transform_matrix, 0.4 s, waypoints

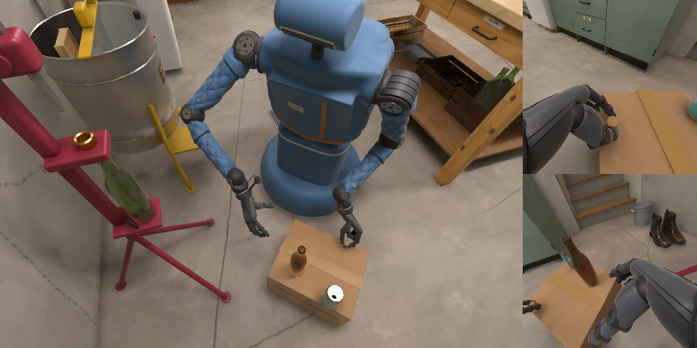R 536 -3 361, -31 65 -69, 95 24 -21, 96, tips 17 -13 122, 29 106 123, 6 107 125, -18 107 121. L 416 318 231, 64 -3 -77, 17 -97 19, 5, tips 16 -32 123, 25 -65 124, 6 -44 70, -13 -40 63. Camera 978 211 1353, -52 -28 -81, -47 88 -1
right matrix: -0.029 0.949 -0.314 0.536 0.722 0.237 0.650 -0.003 0.691 -0.208 -0.692 0.361; gripper: 0.096; thumb: 0.017 -0.013 0.122; index: 0.029 0.106 0.123; middle: 0.006 0.107 0.125; ring: -0.018 0.107 0.121
left matrix: 0.748 0.175 0.641 0.416 0.255 -0.966 -0.033 0.318 0.613 0.188 -0.767 0.231; gripper: 0.005; thumb: 0.016 -0.032 0.123; index: 0.025 -0.065 0.124; middle: 0.006 -0.044 0.070; ring: -0.013 -0.040 0.063

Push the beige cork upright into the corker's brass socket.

right matrix: -0.029 0.949 -0.315 0.536 0.722 0.237 0.650 -0.003 0.691 -0.208 -0.692 0.360; index: 0.029 0.107 0.123; ring: -0.018 0.107 0.122
left matrix: 0.751 0.167 0.639 0.416 0.248 -0.968 -0.039 0.314 0.612 0.188 -0.768 0.250; gripper: 0.000; thumb: 0.018 -0.043 0.120; index: 0.024 -0.053 0.121; middle: 0.006 -0.044 0.066; ring: -0.013 -0.040 0.059
